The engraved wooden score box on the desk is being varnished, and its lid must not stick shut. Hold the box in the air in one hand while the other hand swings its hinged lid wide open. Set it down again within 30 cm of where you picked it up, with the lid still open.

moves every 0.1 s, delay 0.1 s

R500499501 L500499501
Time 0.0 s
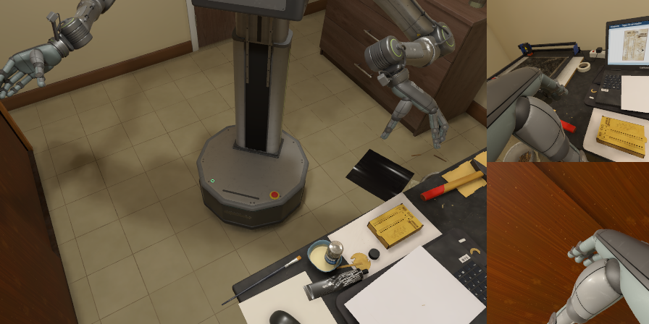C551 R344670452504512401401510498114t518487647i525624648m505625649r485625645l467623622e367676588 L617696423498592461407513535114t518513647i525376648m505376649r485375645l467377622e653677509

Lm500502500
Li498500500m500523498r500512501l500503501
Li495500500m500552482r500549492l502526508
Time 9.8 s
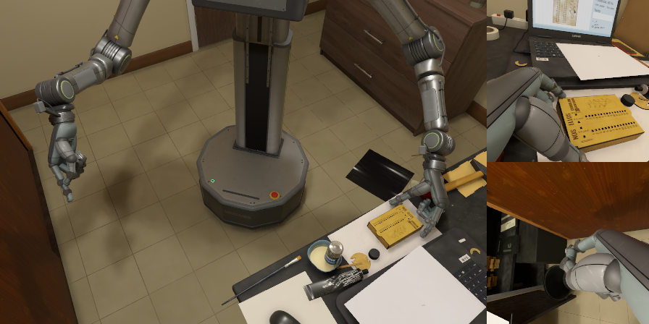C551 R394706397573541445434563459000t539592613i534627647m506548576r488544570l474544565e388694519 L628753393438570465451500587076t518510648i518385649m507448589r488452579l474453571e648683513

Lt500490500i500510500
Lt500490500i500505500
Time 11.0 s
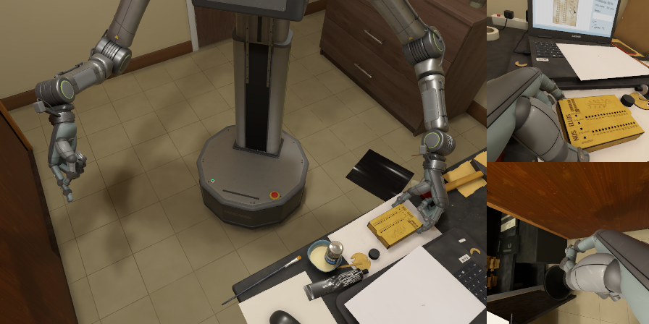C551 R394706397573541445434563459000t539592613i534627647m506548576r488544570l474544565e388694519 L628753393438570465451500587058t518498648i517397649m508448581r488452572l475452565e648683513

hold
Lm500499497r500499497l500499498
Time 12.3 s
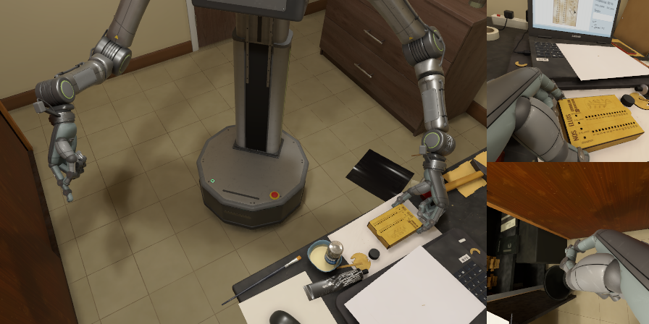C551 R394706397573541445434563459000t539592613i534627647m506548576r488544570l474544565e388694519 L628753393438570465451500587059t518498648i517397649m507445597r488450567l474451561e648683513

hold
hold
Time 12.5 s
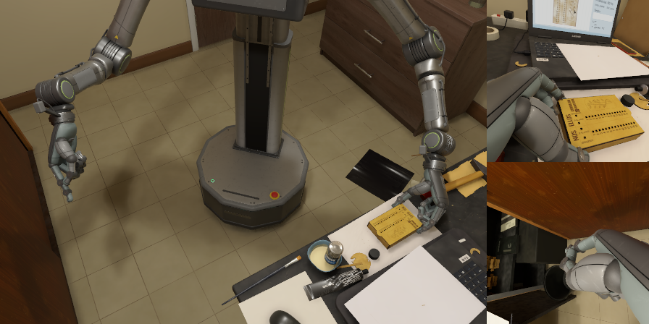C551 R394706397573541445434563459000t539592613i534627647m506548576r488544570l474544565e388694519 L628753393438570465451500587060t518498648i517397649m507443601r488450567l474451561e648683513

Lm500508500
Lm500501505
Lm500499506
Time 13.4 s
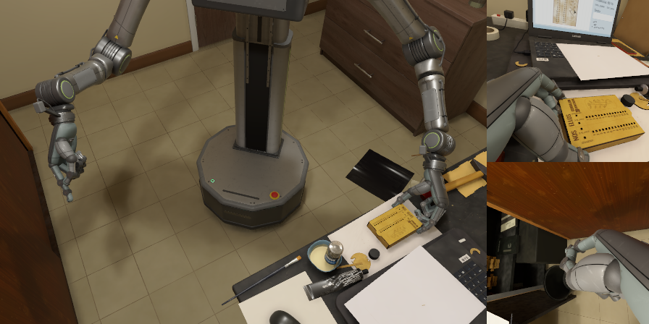C551 R394706397573541445434563459000t539592613i534627647m506548576r488544570l474544565e388694519 L628753393438570465451500587060t518498648i518397649m506443614r488450567l474451561e648683513

Lm500504503
Lm499499505
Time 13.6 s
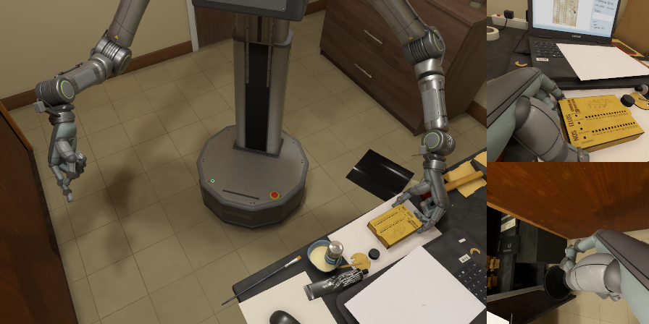C551 R394706397573541445434563459000t539592613i534627647m506548576r488544570l474544565e388694519 L628753393438570465451500587060t518498648i517397649m506443617r488450567l474451561e648683513

Lm499498506
Lm499496507
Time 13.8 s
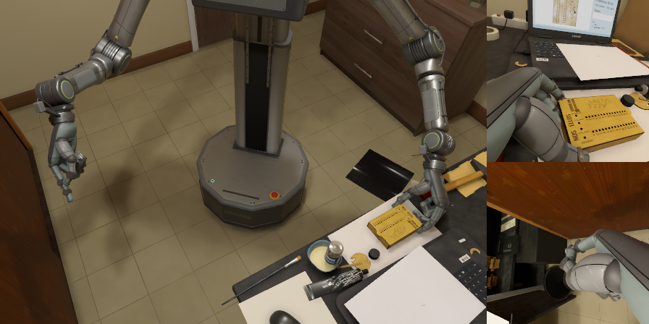C551 R394706397573541445434563459000t539592613i534627647m506548576r488544570l474544565e388694519 L628753393438570465451500587059t518498648i517397649m506445620r488450567l474451561e648683513

hold
Lm500499505
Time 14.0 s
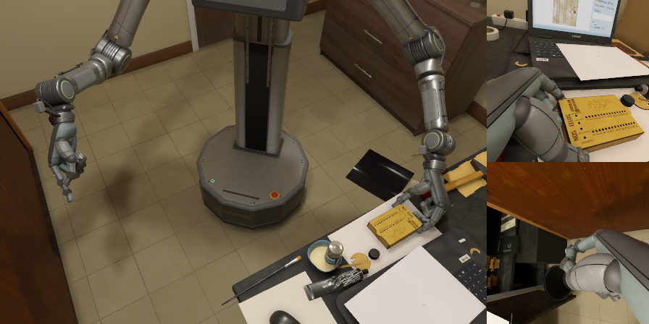C551 R394706397573541445434563459000t539592613i534627647m506548576r488544570l474544565e388694519 L628753393438570465451500587060t518498648i517397649m505442624r488450567l474451561e648683513

Lm500499505
hold
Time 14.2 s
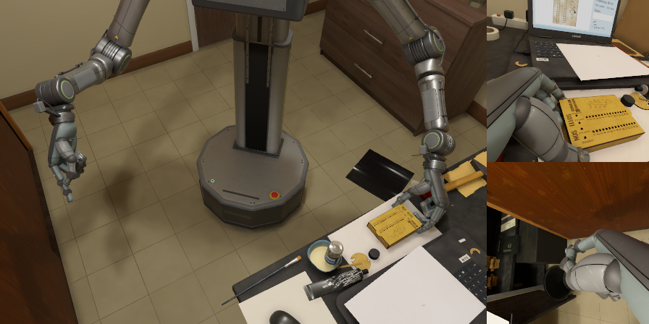C551 R394706397573541445434563459000t539592613i534627647m506548576r488544570l474544565e388694519 L628753393438570465451500587061t519498648i518397649m506442625r488450567l474451561e648683513

Lm500497506
Lm501496506
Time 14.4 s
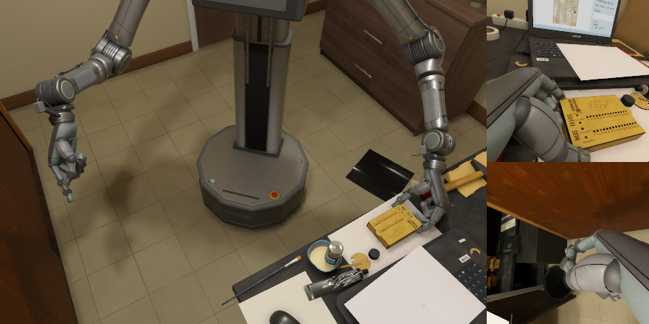C551 R394706397573541445434563459000t539592613i534627647m506548576r488544570l474544565e388694519 L628753393438570465451500587061t520498648i519398649m506442627r488450567l474451561e648683513

Lm501495506
Lt499453494m501494507
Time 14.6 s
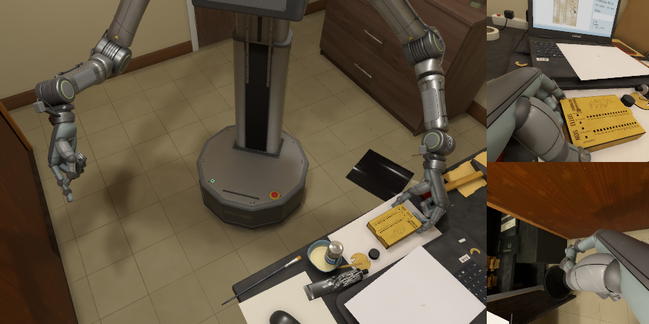C551 R394706397573541445434563459000t539592613i534627647m506548576r488544570l474544565e388694519 L628753393438570465451500587061t520498648i519397649m506442628r488450567l474451561e648683513

Lm500493507
hold
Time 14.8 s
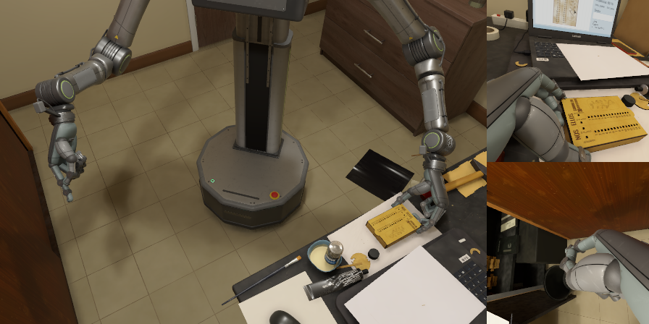C551 R394706397573541445434563459000t539592613i534627647m506548576r488544570l474544565e388694519 L628753393438570465451500587061t520498649i520397650m506441629r488450567l474451561e648683513

R501499501 L500498501
R506498499500498499500 L499491501
R514496497500495498500 L498482501
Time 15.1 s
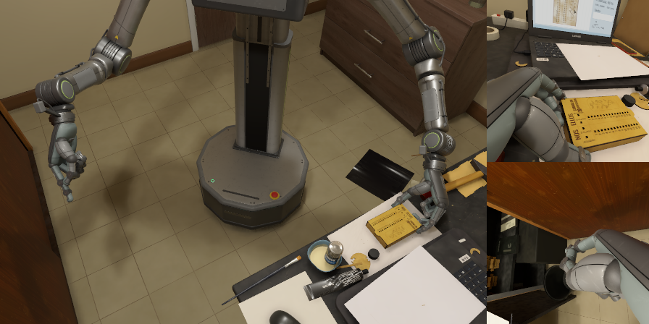C551 R394706397573541445434563459000t539592613i534627647m506548576r488544570l474544565e388694519 L628753393438570465451500587061t520498649i519397649m506442629r488450567l474451561e648683513

R524493493500491496500 L496471501
R531491491500489495500 L493461501500501500500
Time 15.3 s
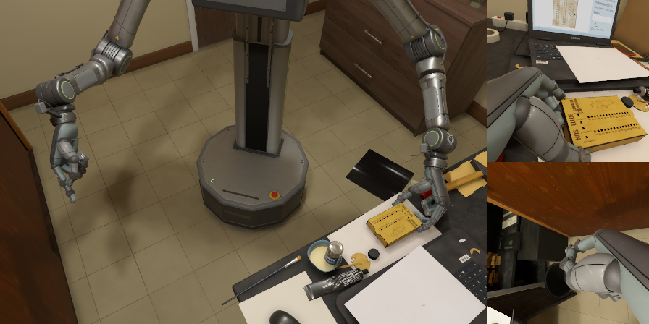C551 R397705396575540447436564457000t539592613i534627647m506548576r488544570l474544565e389694518 L628750393438571465451500587061t520498649i519397649m506442629r488450567l474451561e649682513

R535489489500487495500 L486451500499502500500
R537490490500487495500 L479445499500504500500
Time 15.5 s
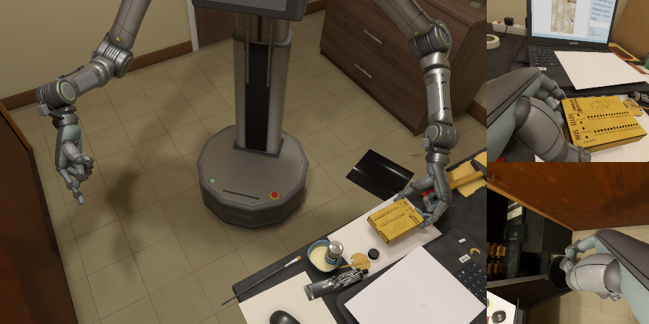C551 R403703395580537453441566453000t539592613i534627647m506548576r488544570l474544565e391694515 L627743393438571466451500587061t520498649i519397649m506442629r488450567l474451561e652678514

R537490489499487494500 L471443497500505500500
R536491490500487494500 L465444496500505501500
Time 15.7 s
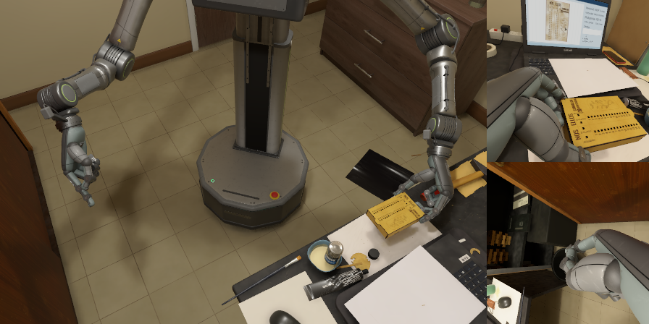C551 R410702393584535459447568449000t539592613i534627647m506548576r488544570l474544565e393693511 L623734392438571467453500588061t520498649i519397649m506442629r488450567l474451561e656673515

R537490489500487494500 L460448495500505501500
R537490489500487494500 L455452494499506501500
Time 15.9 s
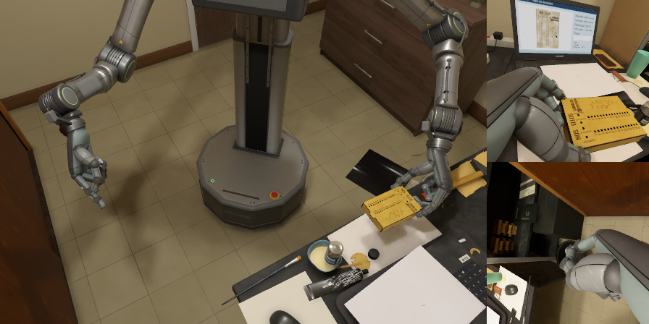C551 R417700391589532466454570445000t539592613i534627647m506548576r488544570l474544565e395693507 L617725391437571469456500590061t520498649i519397649m506442629r488450567l474451561e660668513

R538489489500487494500 L452456493499506501500
R537490489500487494500 L449460492500506501500
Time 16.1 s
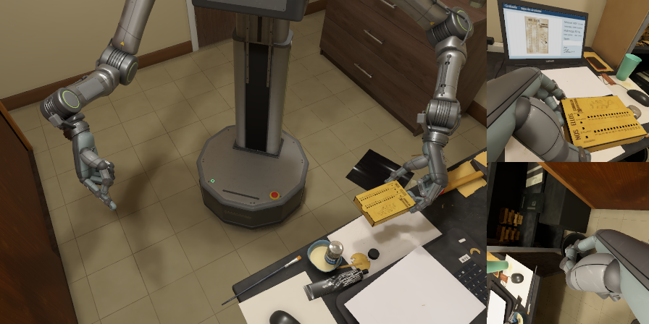C551 R424699389592528473461571441000t539592613i534627647m506548576r488544570l474544565e398692502 L609717390436571471459500591061t520498649i519397649m506442629r488450567l474451561e661666511

R537489489499487494500 L447463491500506500500
R537490489499487495500 L445466490500506500500
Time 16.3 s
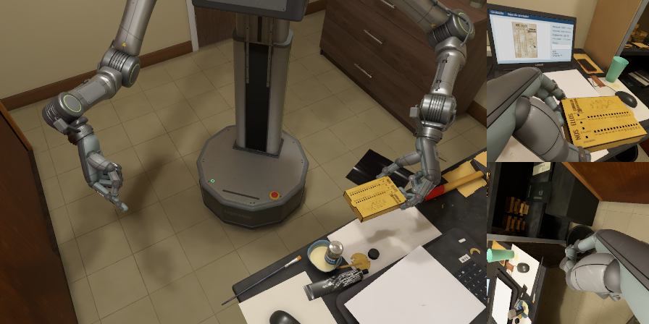C551 R430697388595525481468572439000t539592613i534627647m506548576r488544570l474544565e401690498 L600710389434571473462500592061t520498649i519397649m506442629r488450567l474451561e661666507

R537490489500487495500 L444469489500506500500
R537490489500487495500 L443472487500506501500
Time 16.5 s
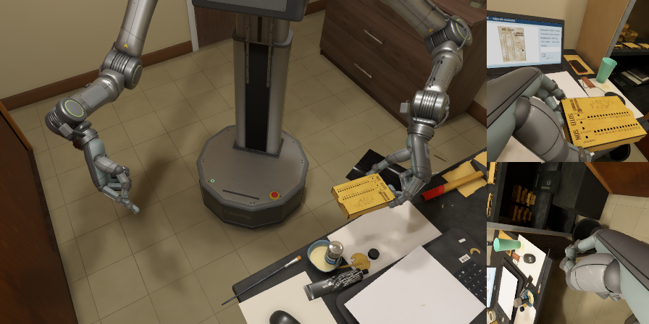C551 R435695386596522486474573437000t539592613i534627647m506548576r488544570l474544565e404689493 L593706387434571475464500593061t520498649i519397649m506442629r488450567l474451561e659668503

R538490489500487494500 L442475486500506500500
R538490489500487494500 L441477485500506500500
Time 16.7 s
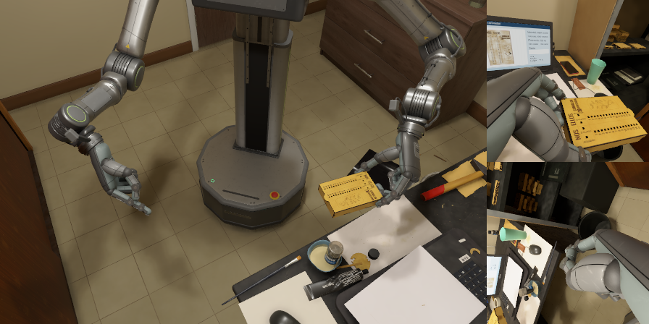C551 R444693384598519496483574435000t539592613i534627647m506548576r488544570l474544565e407687488 L581700384433571478468500595061t520498649i519397649m506442629r488450567l474451561e654673497

R538490489500487494500 L440480484500506500500
R538490489500487495500 L440482482500506500500
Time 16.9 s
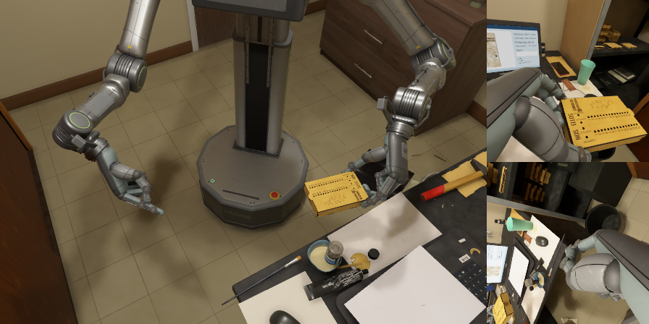C551 R451692382599515504491574434000t539592613i534627647m506548576r488544570l474544565e410684483 L571697382432571480471500596061t520498649i519397649m506442629r488450567l474451561e647679491

R538490490500487495500 L440484481499506501500
R538489489500487495500 L440486480499505500500
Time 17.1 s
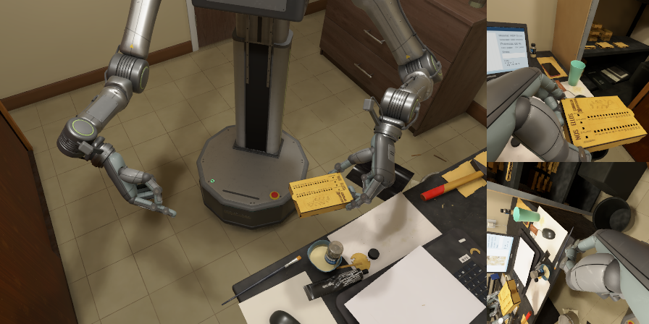C551 R457690380599511512499575433000t539592613i534627647m506548576r488544570l474544565e414681478 L561694378432571482475500597061t520498649i519397649m506442629r488450567l474451561e638685483

R538489489499488494500 L440489480500505500500
R538490490499488494500 L441491479500505500500
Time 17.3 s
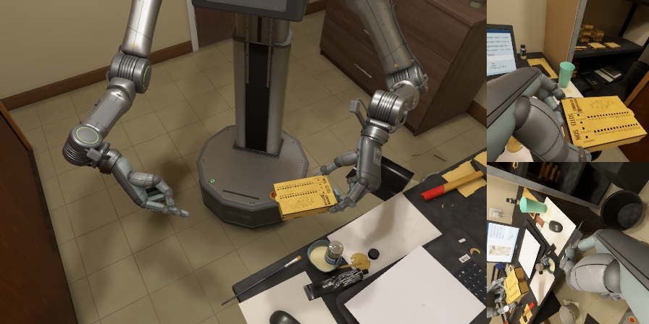C551 R464688378598508520507574434000t539592613i534627647m506548576r488544570l474544565e417676473 L550692374431571484478500598061t520498649i519397649m506442629r488450567l474451561e627690477

R536491491500489495500 L445493479500505500500
R532491492500490496500 L452495481500505500500
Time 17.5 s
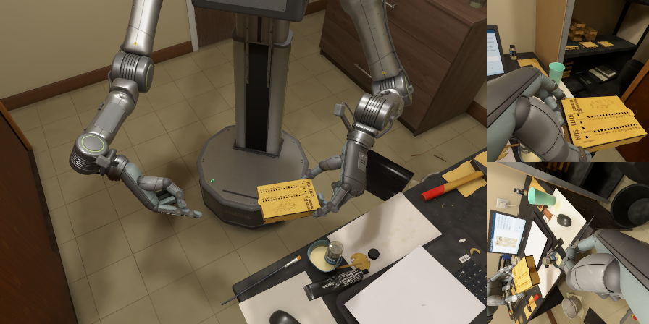C551 R471687377596504527515574434000t539592613i534627647m506548576r488544570l474544565e421672468 L540691371430571487481500598061t520498649i519397649m506442629r488450567l474451561e615694470

R526492494500492497500 L461496485
R519494496500494498500 L471497489500503500500
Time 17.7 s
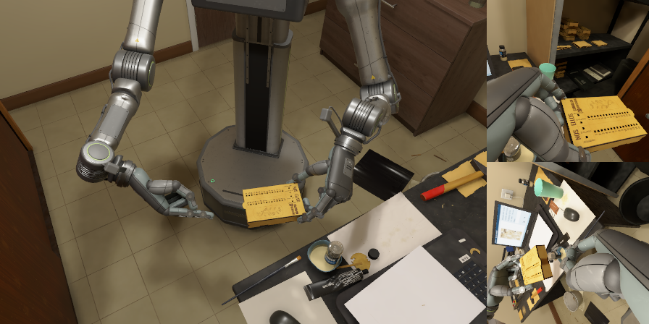C551 R476685375595502533521573435000t539592613i534627647m506548576r488544570l474544565e425666463 L532690367430571489484500599061t520498649i519397649m506442629r488450567l474451561e605696465

R511496499500496499500 L483497494
L492498498
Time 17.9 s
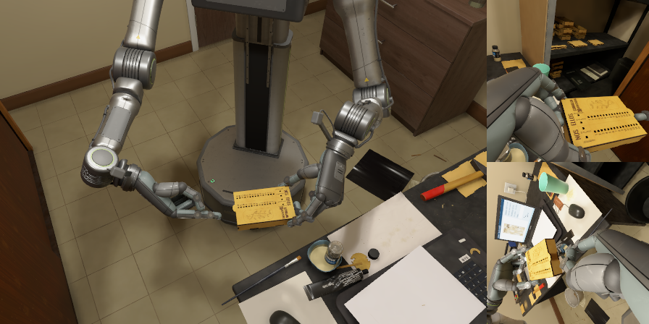C551 R480684374593500536525573436000t539592613i534627647m506548576r488544570l474544565e427661459 L527690365430571490486499599061t520498649i519397649m506442629r488450567l474451561e599696462

R500498502
hold
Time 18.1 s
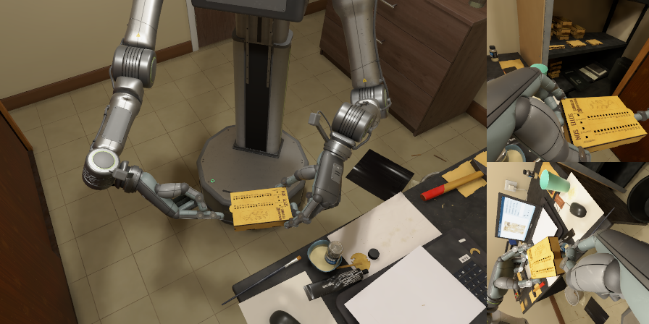C551 R480684374593500537525573437000t539592613i534627647m506548576r488544570l474544565e428658458 L526690365430571491486499599061t520498649i519397649m506442629r488450567l474451561e597696461

hold
hold
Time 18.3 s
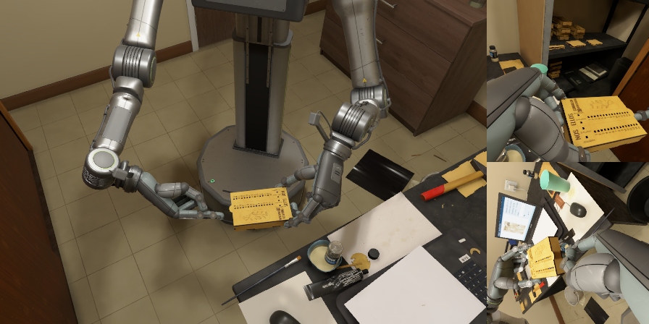C551 R480684374593500537525573437000t539592613i534627647m506548576r488544570l474544565e428658458 L526690365430571490486500599061t520498649i519397649m506442629r488450567l474451561e597696461

hold
R500498504
hold
R500498504 L499498502
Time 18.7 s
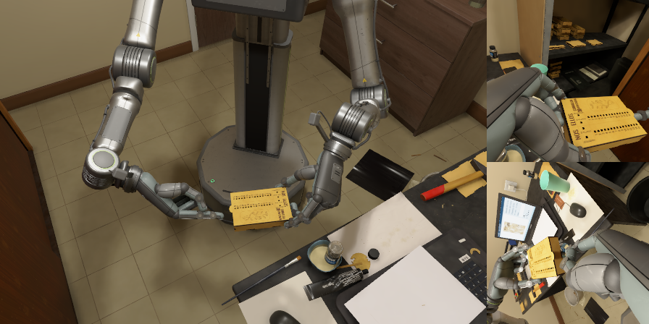C551 R480684374593500537525573436000t539592613i534627647m506548576r488544570l474544565e428658458 L526690365430571490486500599061t520498649i519397649m506442629r488450567l474451561e597696461

hold
hold
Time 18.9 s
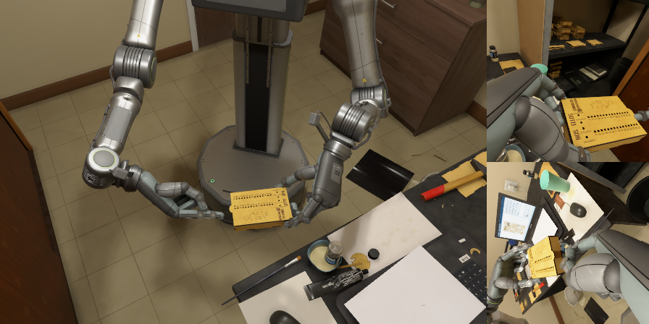C551 R480684374593500537525573436000t539592613i534627647m506548576r488544570l474544565e428659458 L526690365430571490486500599061t520498649i519397649m506442629r488450567l474451561e597696461

hold
R504495505499500499500
R508492508
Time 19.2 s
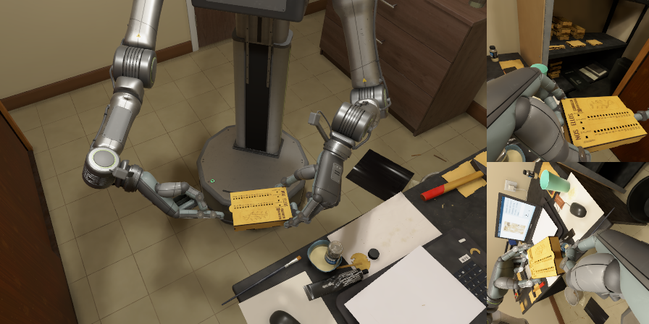C551 R480684374593500537525573436000t539592613i534627647m506548576r488544570l474544565e428659458 L526690365430571490486500599061t520498649i519397649m506442629r488450567l474451561e597696461

R511492508499501499500
R510494506
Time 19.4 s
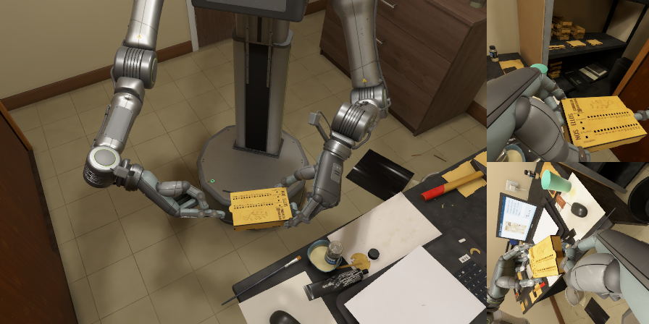C551 R481683374593500537525573436000t539592613i534627647m506548576r488544570l474544565e428661459 L526690365430571490486500599061t520498649i519397649m506442629r488450567l474451561e597696461

R507494504
R503493503
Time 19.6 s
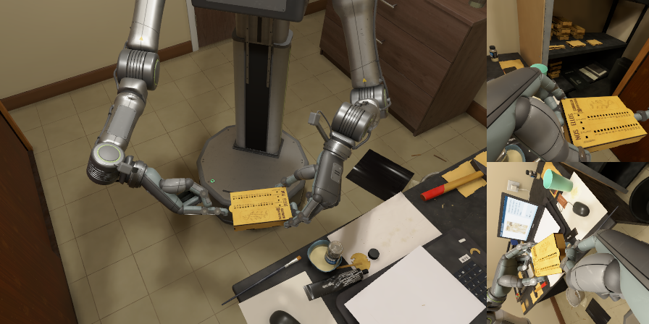C551 R483682376593500536525572435000t539592613i534627647m506548576r488544570l474544565e429663461 L526690365430571490486500599061t520498649i519397649m506442629r488450567l474451561e597696461

R500490503
R499487502
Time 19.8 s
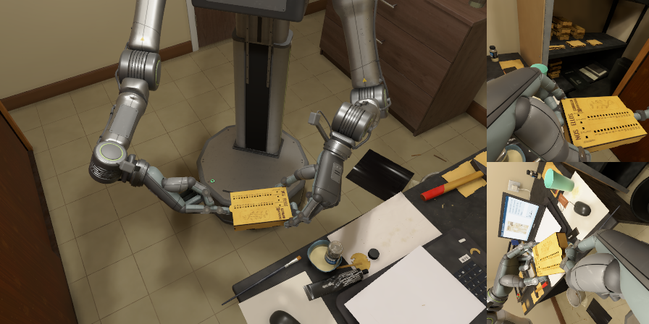C551 R484681376593500536525572436000t539592613i534627647m506548576r488544570l474544565e430664461 L526690365430571490486500599061t520498649i519397649m506442629r488450567l474451561e597696461

R500485502
R501485503
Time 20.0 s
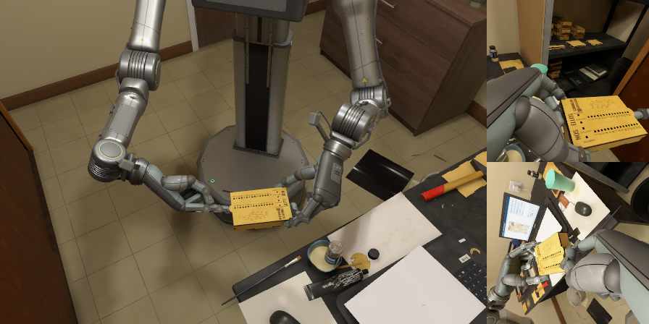C551 R484680376593500536525572436000t539592613i534627647m506548576r488544570l474544565e429664461 L526690365430571490486500599061t520498649i519397649m506442629r488450567l474451561e597696461

R501489503
hold
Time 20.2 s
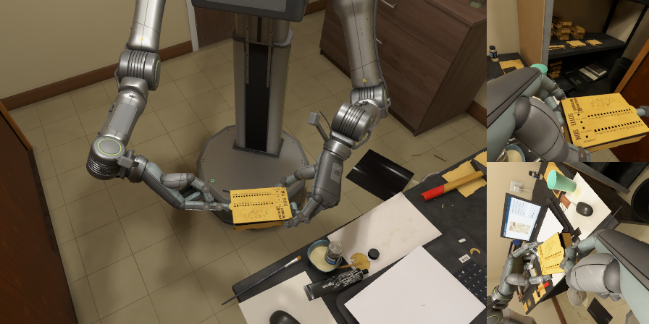C551 R485677376593500536525572435000t539592613i534627647m506548576r488544570l474544565e429664461 L526690365430571490486500599061t520498649i519397649m506442629r488450567l474451561e597696461

R500497502
hold
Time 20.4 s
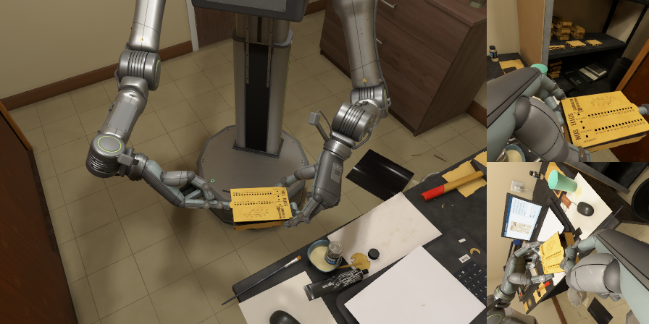C551 R485676376593500536525572436000t539592613i534627647m506548576r488544570l474544565e429664461 L526690365430571490486500599061t520498649i519397649m506442629r488450567l474451561e597696461

hold
hold
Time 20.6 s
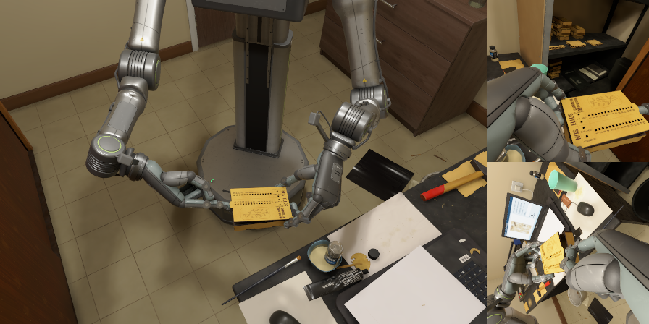C551 R485676376593500536525572436000t539592613i534627647m506548576r488544570l474544565e429664461 L526690365430571490486500599061t520498649i519397649m506442629r488450567l474451561e597696461

R503495502500499500500
R506490502
R510483502
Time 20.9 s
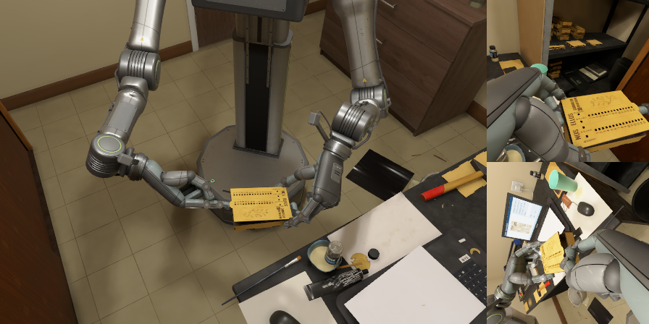C551 R485676376593500536525572436000t539592613i534627647m506548576r488544570l474544565e429664461 L526690365430571490486500599061t520498649i519397649m506442629r488450567l474451561e597696461

R513477502
R518470503
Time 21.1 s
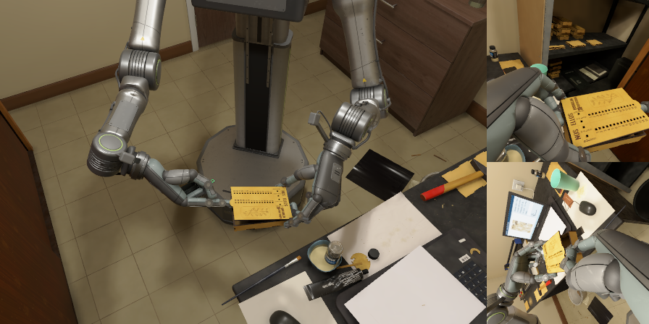C551 R487673376593500537525572436000t539592613i534627647m506548576r488544570l474544565e430663460 L526690365430571490486500599061t520498649i519397649m506442629r488450567l474451561e597696461

R523465504
R528462506
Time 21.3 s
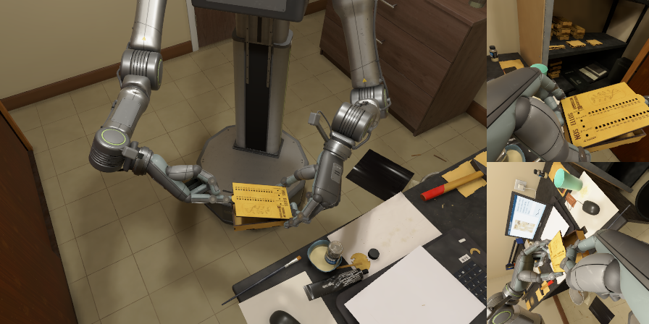C551 R489669376593500537525572436000t539592613i534627647m506548576r488544570l474544565e432663460 L526690365430571490486500599061t520498649i519397649m506442629r488450567l474451561e597696461

R533462506
R537464506
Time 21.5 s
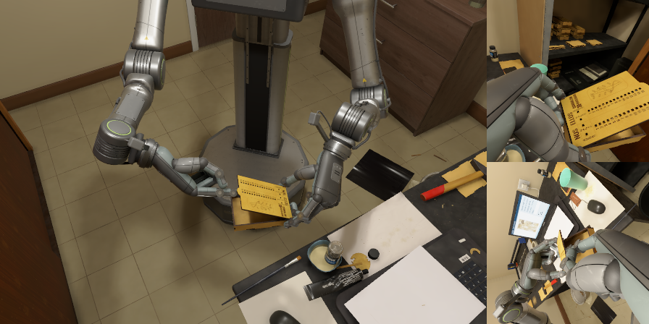C551 R494663376593500537525572436000t539592613i534627647m506548576r488544570l474544565e434662459 L526690365430571490486500599061t520498649i519397649m506442629r488450567l474451561e597696461

R540469507
R542475507
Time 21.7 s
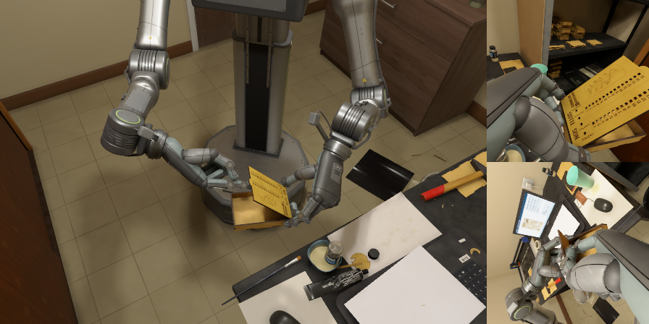C551 R500656377593500537525572436000t539592613i534627647m506548576r488544570l474544565e438661458 L526690365430571490486500599061t520498649i519397649m506442629r488450567l474451561e597696461

R542481507
R540487507
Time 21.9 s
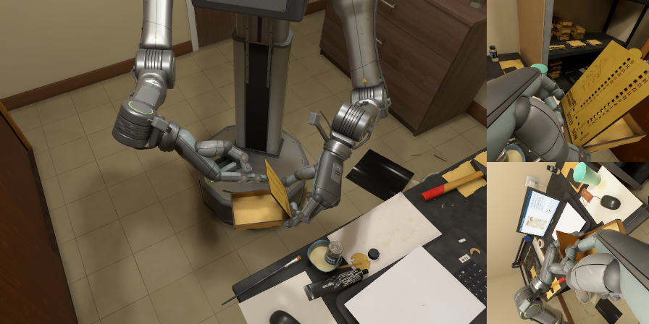C551 R506653378593500537525572436000t539592613i534627647m506548576r488544570l474544565e443661458 L526690365430571490486500599061t520498649i519397649m506442629r488450567l474451561e597696461

R536492507
R530497506
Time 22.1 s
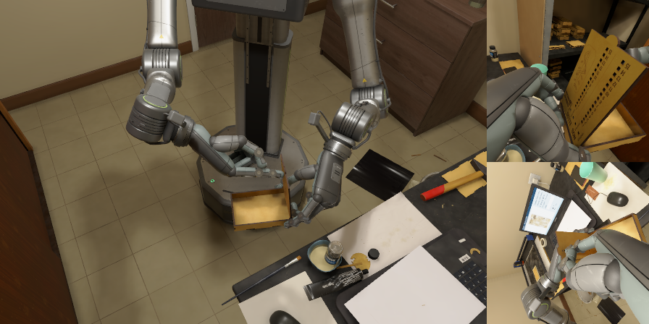C551 R515649379593500537525572436000t539592613i534627647m506548576r488544570l474544565e447660458 L526690365430571490486500599061t520498649i519397649m506442629r488450567l474451561e597696461

R525499505
R519501504
